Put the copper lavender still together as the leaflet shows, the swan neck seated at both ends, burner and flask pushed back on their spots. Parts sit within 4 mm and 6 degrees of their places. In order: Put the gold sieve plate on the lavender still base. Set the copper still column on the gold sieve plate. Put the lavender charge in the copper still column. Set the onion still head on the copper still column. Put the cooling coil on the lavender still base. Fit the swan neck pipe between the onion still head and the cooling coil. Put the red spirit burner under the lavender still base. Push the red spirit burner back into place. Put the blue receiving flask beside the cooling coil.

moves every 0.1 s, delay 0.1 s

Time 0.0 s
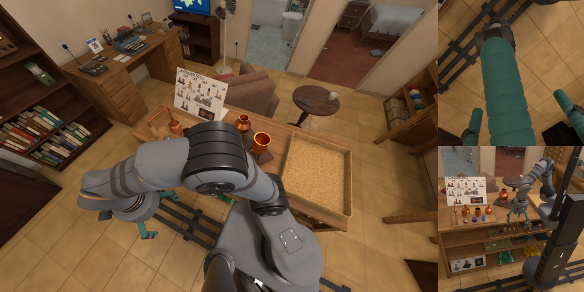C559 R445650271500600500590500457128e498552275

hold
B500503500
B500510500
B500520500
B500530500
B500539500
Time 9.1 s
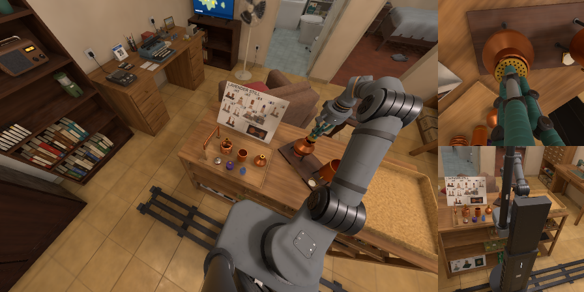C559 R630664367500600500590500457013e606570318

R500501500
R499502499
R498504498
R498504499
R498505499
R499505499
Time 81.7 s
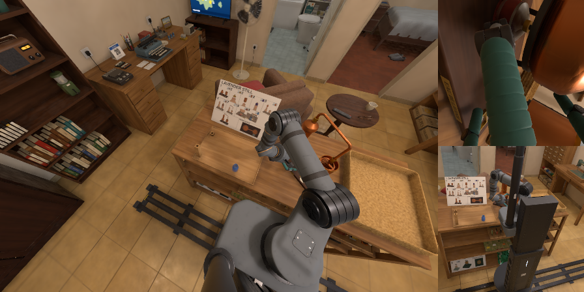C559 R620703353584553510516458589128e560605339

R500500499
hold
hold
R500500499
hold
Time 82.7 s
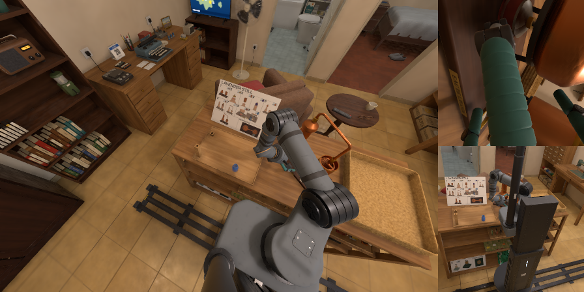C559 R614702350584553510516457589128e552604338

R463489483503503506500
R459487483505505510480
R457486484506507513500
R457487486507508515479
R456489488507510517500
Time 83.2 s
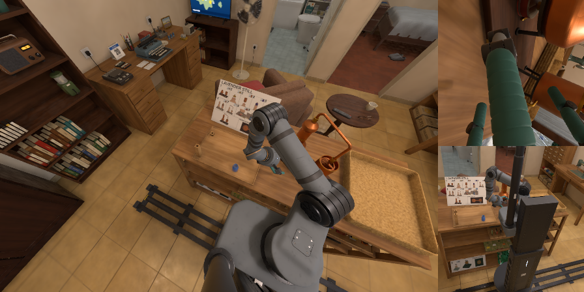C559 R593696341576565510529453583106e540588329

R456490489507511518481
R455492492507512519500
R453493495507513520481
R453494498506514520500
R453495500505514520480
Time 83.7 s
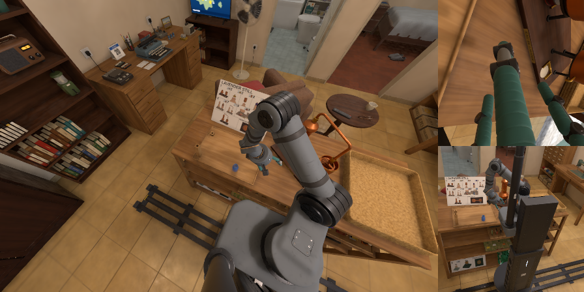C559 R569691337552585508560457568076e540571319

R452497502504514520500
R452499504503514520485
R452500507502513518500
R450502508502512517500
R450505507501511514500
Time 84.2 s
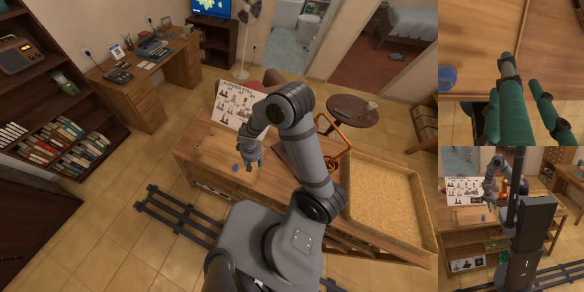C559 R544690339523597505585477547050e540564317

R451507506500509512500
R464510504500505507500
R480511503500502504500
R492507501
hold
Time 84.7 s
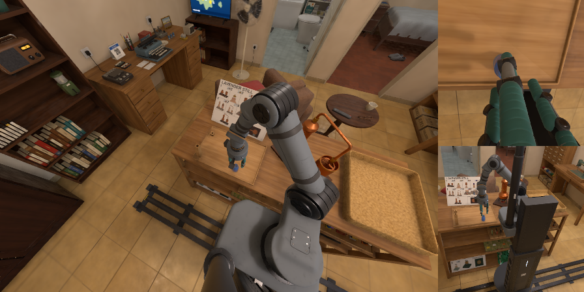C559 R526694341511599504592489537050e534567319

R499500500
hold
hold
hold
R500509499
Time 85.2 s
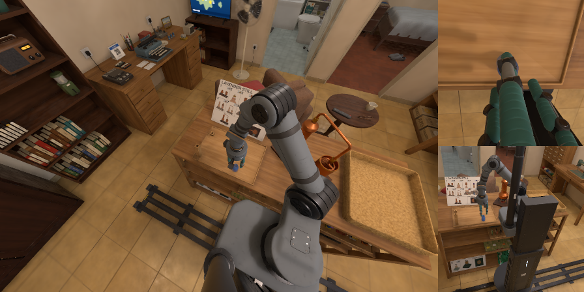C559 R525695341510599504592490537050e533568320

R499516498
R500516499
R501511500500500500467
R501507500
hold
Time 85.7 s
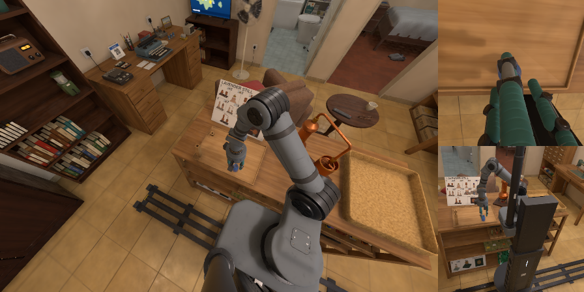C559 R526702340510599504592490537047e531573322

R500501501
hold
hold
hold
R502490499
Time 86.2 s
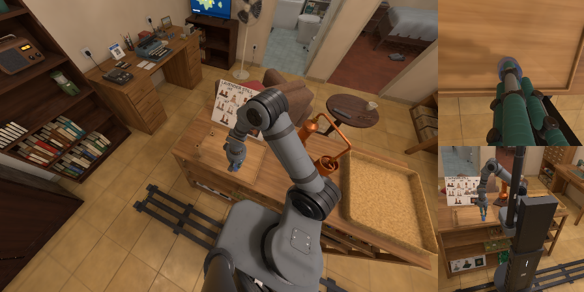C559 R525702341509599504592490537024e531573322

R506481498
R520478495501500500490
R537483490500500499500
R552489487499499500500
R561494485499499500500
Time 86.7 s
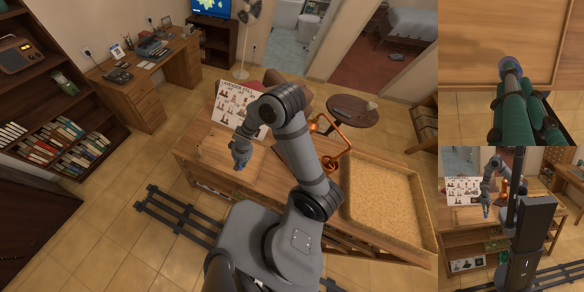C559 R537693338510599505592489538024e544564317

R563497484500498500500
R563499483500498499500
R563500483
R563501484500498499500
R563502484
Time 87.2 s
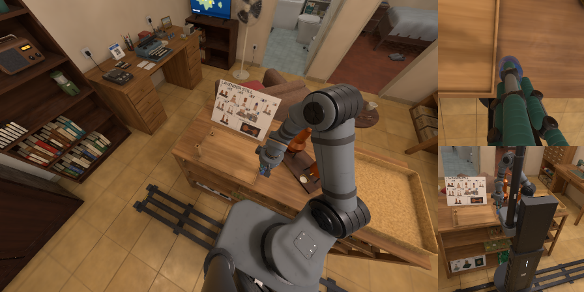C559 R570692329509599505591490540024e571563309

R564503484500498500500
R564503484
R562504486500499499500
R549503490500499499500
R524501495
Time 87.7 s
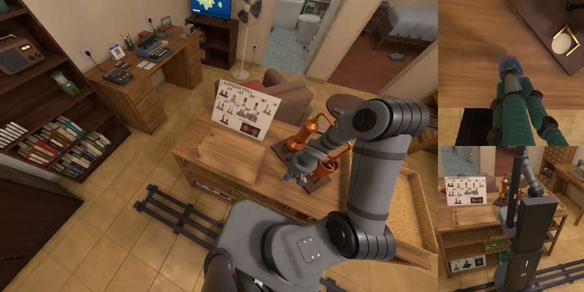C559 R600694321509599505590490543024e593564302

hold
R498499502
hold
hold
R502495501
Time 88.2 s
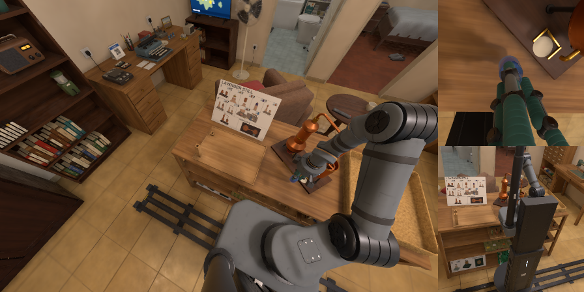C559 R606695320509599505589489544024e597564301

R505492501
R516497500
R527504497
R528509497
R521510497500500499500
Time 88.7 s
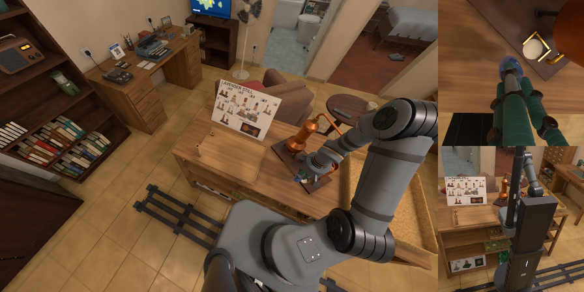C559 R614694319509599505589490544024e605564301

R510505499500499499500
R503501500
hold
R500500500
hold
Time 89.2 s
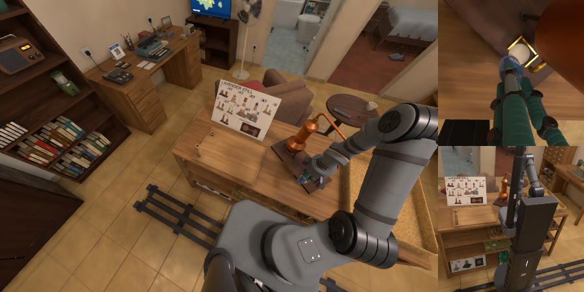C559 R618696319509599505589489545024e607566300

R502501500
R503502501
R504503502
R504503502
R503503501
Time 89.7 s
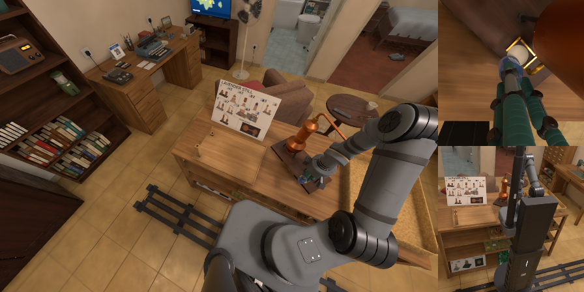C559 R619697319509599505589490544024e608567301

R502504501
R501505500
R501505500
R500500500
hold
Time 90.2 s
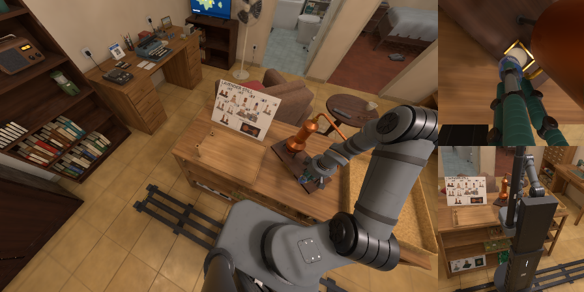C559 R621698320510599505589489544023e609568302

hold
hold
hold
hold
R501500500
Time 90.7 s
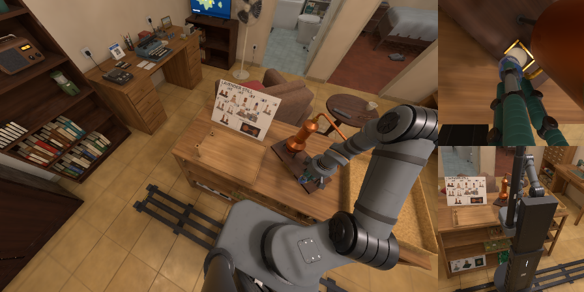C559 R620698319509599505589489544023e608568302

R503500501
R505500502
R505500503
R505500503
R500500500
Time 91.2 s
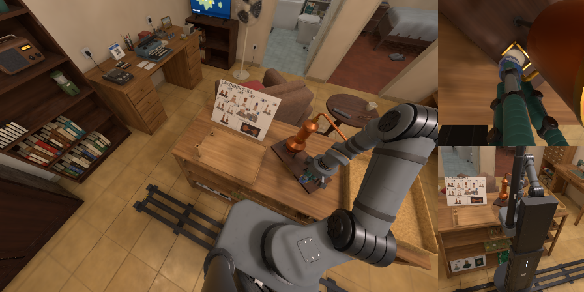C559 R622698320509599505589490545023e610568303

hold
hold
hold
hold
hold
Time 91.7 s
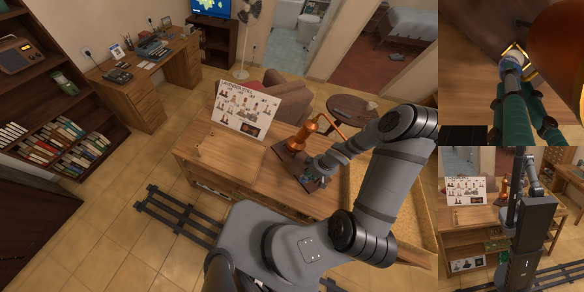C559 R622698320509599505589489545023e609568302

hold
R501500501
R503500502
R504500503
R505500503
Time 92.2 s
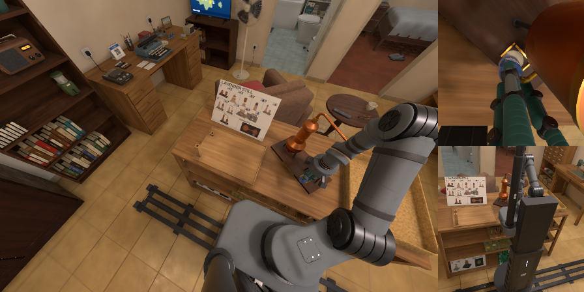C559 R623698320509599505589490545023e610568303

R505500503
R505500503
R505500503
R505500503
hold
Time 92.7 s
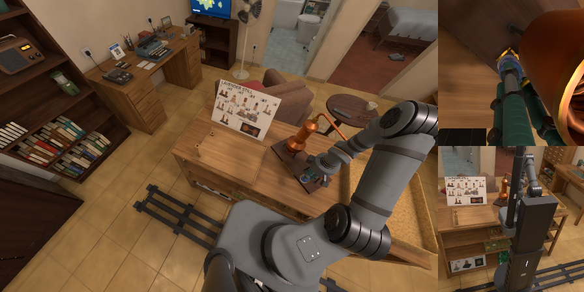C559 R625698322509599505589490545023e612568305

R500500500
hold
hold
hold
hold
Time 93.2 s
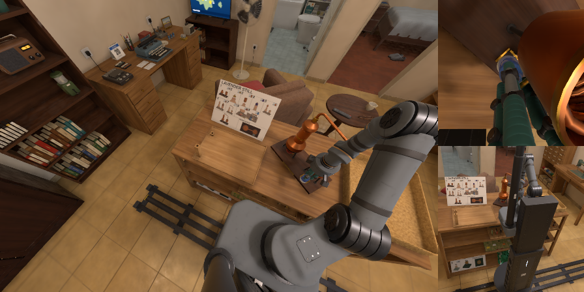C559 R625698322509599505589490544023e612568304

hold
R500500501500500500510
hold
hold
hold
hold
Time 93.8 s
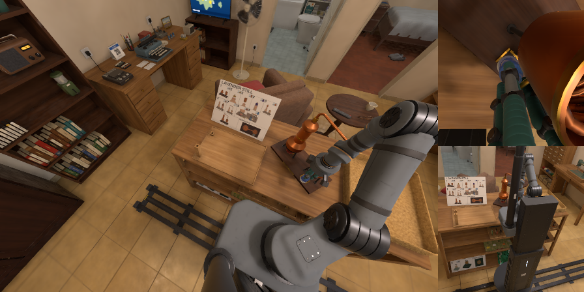C559 R625698322509599505589490545026e612568304

hold
R500499500
R498491499
R496482498500500500508
R496481498
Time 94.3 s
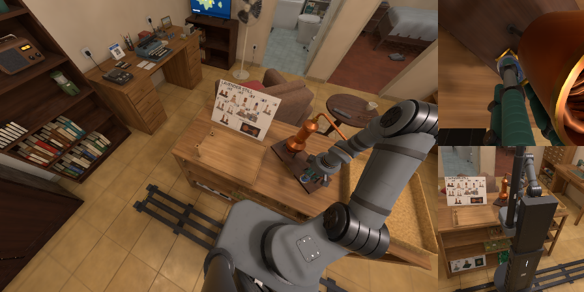C559 R624696321509599505589490545034e610564304

R496486498499500500500
R497488499
R497488498
R497488497499500501500
R497488498e491491496
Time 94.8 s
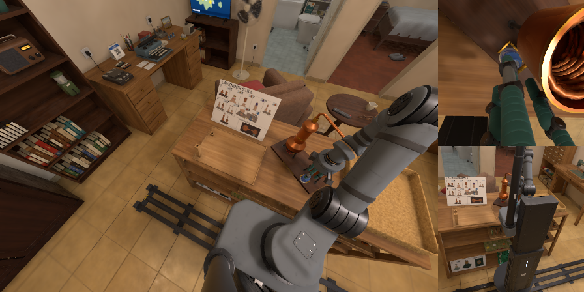C559 R622688320509599505589490545042e607557304

R497485499498501501511
R489470496498500503500
R484455495498499505518
R483455491498500505500
R485459493498500505500
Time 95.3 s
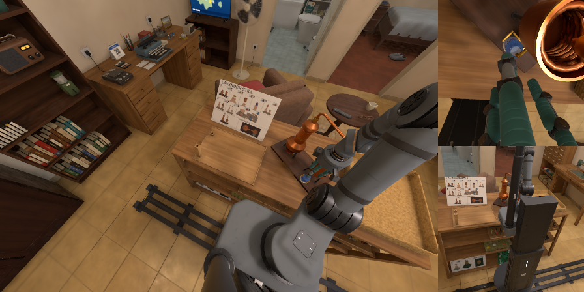C559 R619675318505600502589494545053e599550294

R489469495
R493480496498500502500
R497489498
hold
hold
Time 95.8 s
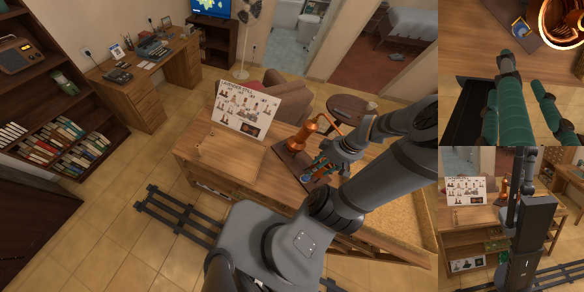C559 R613661316500600500590500544060e591544283

hold
R500500499
hold
hold
hold
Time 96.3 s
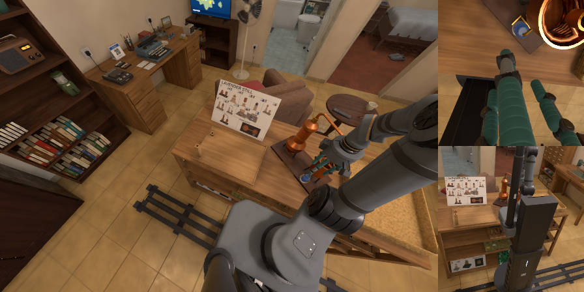C559 R613661316500600500590500545060e591544283

hold
hold
hold
hold
hold
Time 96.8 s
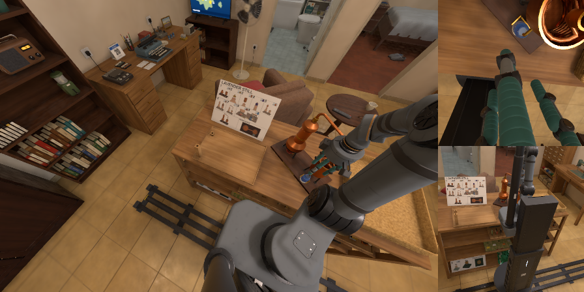C559 R613661316500600500590500544060e591544283

hold
hold
hold
hold
hold
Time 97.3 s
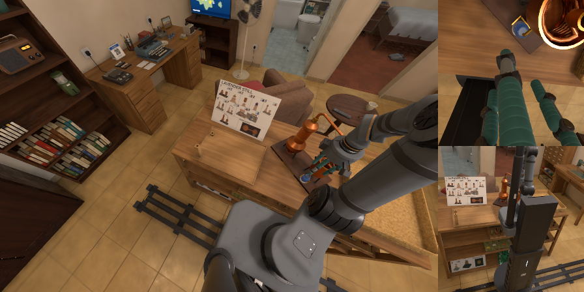C559 R613661316500600500590500544060e591544283

done
